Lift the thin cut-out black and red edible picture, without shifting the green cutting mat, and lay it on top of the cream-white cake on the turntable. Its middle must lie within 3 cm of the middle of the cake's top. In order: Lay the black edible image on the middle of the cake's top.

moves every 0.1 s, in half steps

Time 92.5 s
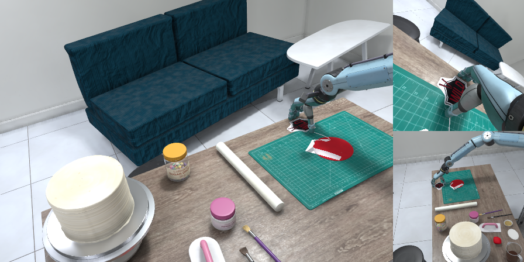C535 R578677499498600497456502590091t515494625i521599625m504599626r488600622l473598605e629582400

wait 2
Rt500503500i500496500m500497500r500497500l500497502
Rt500506500i500493500m500494500r500493500l500494503
Rt500509500i500491500m500490500r500490500l500491503
R499498496t500510500i500490500m500488500r500490500l500491502
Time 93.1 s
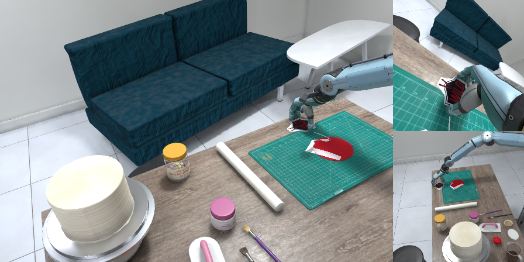C535 R578678500498600497456502590076t515502625i521591625m504594625r488592622l473589609e629582400

Rt500510500i500490500m500488500r500490500l500491501
R499498496498500499500t500510500i500489500m500488500r500489500l499492499
Rt500510500i500495500m500489500r500494500
R499500498t500510500i500495500m500495500r500495500l499500499
